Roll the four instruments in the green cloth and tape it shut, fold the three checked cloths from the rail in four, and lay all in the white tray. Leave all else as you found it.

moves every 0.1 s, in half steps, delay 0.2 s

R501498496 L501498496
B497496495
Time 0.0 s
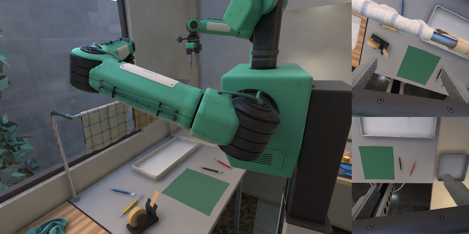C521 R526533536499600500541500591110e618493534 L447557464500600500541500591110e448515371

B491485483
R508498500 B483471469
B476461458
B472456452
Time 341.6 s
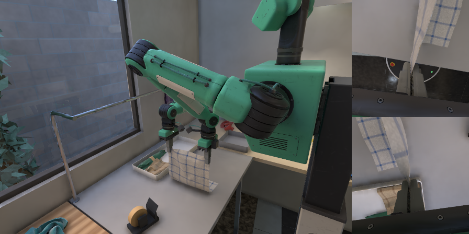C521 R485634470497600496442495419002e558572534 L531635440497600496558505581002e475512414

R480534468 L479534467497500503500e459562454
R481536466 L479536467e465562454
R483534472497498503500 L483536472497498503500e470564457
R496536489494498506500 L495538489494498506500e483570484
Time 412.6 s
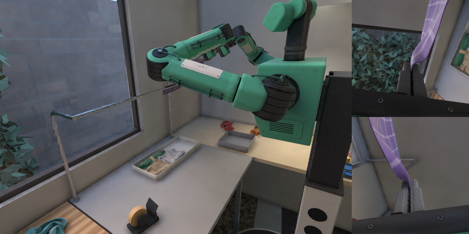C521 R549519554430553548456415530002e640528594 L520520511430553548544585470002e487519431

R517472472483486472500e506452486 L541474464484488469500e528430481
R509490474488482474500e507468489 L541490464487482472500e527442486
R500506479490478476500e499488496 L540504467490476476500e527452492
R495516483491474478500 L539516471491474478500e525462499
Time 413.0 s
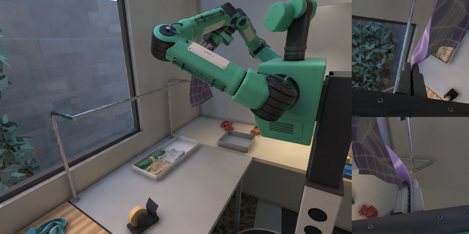C521 R553511549440572535437431535003e640516591 L528512505441572535563569465002e494501426

R490524486492472480500 L538524474494472479500e521468500
R486530488494470481500 L538530474494470479500e520470498
R483534486497470482500 L538532474496470480500e522470495
R483534484497470484500 L539534476497470482500e521472494
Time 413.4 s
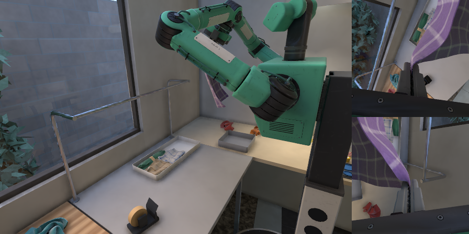C521 R551515546448583519420445525003e638516590 L537516499448583520579556476002e499491425

R483538484497468484500 L539538476497470482500e522472495
R483542484499468484500 L538542480499468482500e522474495
R483544484499470484500 L537544484499468484500e522476495
R481546485499470484500 L535546485501468483500e520480498
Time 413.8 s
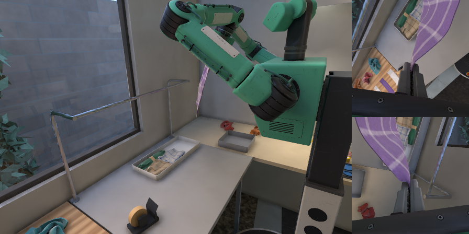C521 R547523544456590506411456506002e634520591 L545524495456590506589544493002e505484424

R480548483502468485500 L534550488501468483500e510492505
R480552481502468485500 L533552490502468485500
R479556479502468487500 L533556492504468484500
R479560479504468486500 L532558494504468484500
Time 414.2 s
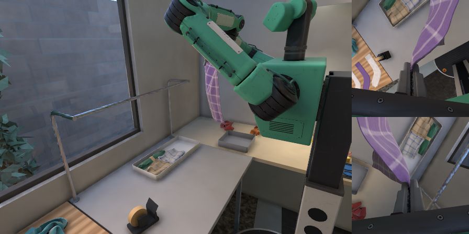C521 R544533541465594498407465487002e628525591 L551534493465594498593535513002e509479424

R479562479505468488500 L530562497504468486500
R478566477505466488500 L531566499505468488500
R478568475507466488500 L532566501507468488500e485532527
R478570475507468488500 L530568503507468488500
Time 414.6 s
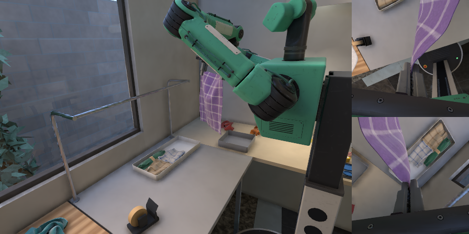C521 R538548537478597493411476461002e620531591 L559549492478597492589523539002e508482428

R478572475507468489500e460524487 L528572504507468488500
R478580477507468489500 L528580504507468488500
R481582479507470489500 L526582504507468489500
R483586478505470490500 L525586507507470489500
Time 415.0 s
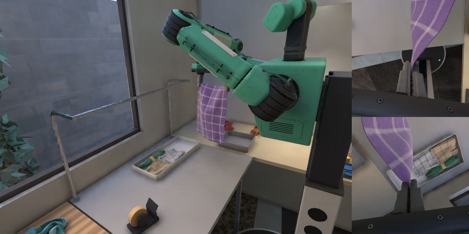C521 R533564533488599494422487439002e612537589 L565565494488599493579514560002e506488434

R483588480506474492500 L519590509508474491500
R487588483506480494500 L514588506508480493500e492534530
R491582484507484496500 L512582505508484493500e494532527
R496570487507486496500 L509570503506486494500
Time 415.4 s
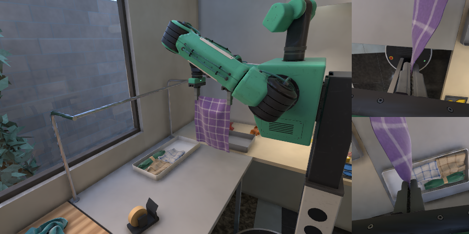C521 R529583529497600496435495424002e604546586 L570584496496600496565505575002e504496441

R496548489503490497500 L505548503503490497500
R498528492502494499500 L502528501502494499500
L502510499
R503502497 L503502497502500499500
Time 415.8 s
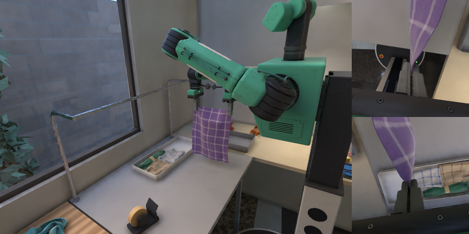C521 R527596527500600499441500419002e601552584 L571597497500600499559501581002e504502447

hold
hold
hold
hold
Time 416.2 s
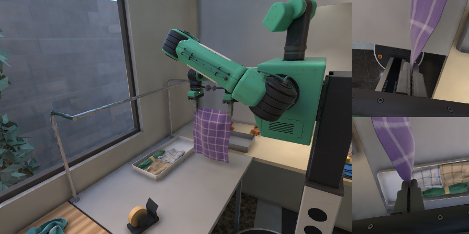C521 R527598527499600500442500418002e601553584 L571598497500600500558500581002e504503447

hold
hold
hold
hold
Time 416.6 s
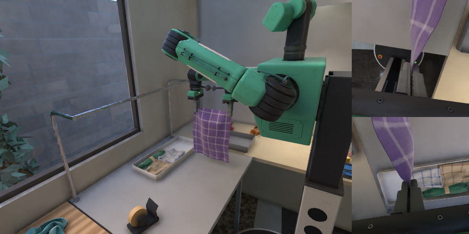C521 R527598527500600500442500418002e601553584 L571598497500600500558500581002e504503447

hold
hold
hold
hold
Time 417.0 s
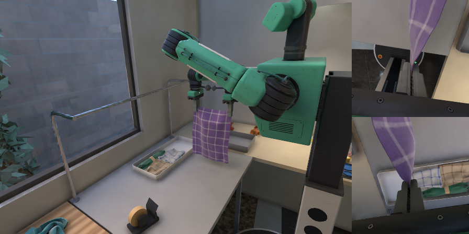C521 R527597527499600500442500418002e601553584 L571598497500600500559500581002e504503447

hold
hold
hold
hold
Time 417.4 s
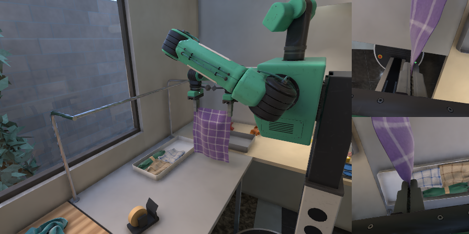C521 R527597527499600500442500418002e601553584 L571598497500600500559500581002e504503447

hold
hold
hold
hold
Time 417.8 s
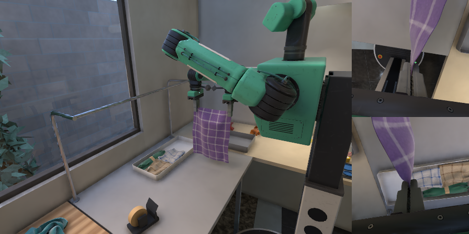C521 R527597527499600500442500418002e601553584 L571598497500600500559500581002e504503447

hold
hold
hold
hold
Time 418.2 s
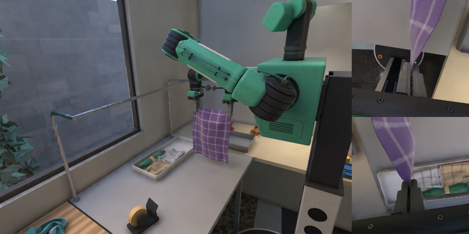C521 R527597527499600500442500418002e601553584 L571598497500600500559500581002e504503447

hold
hold
R499504496 L499506496
R498516494 L498518494500498500500
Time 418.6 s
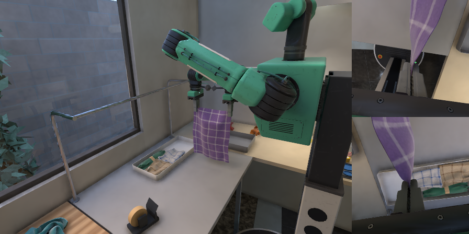C521 R527597527499600500442500418002e601553584 L571598497500600500559500581002e504503447

R495532491501500498500 L497534490
R490546486e487518491 L493548485
R482554474 L484556474
R476554461 L476554461e482520489
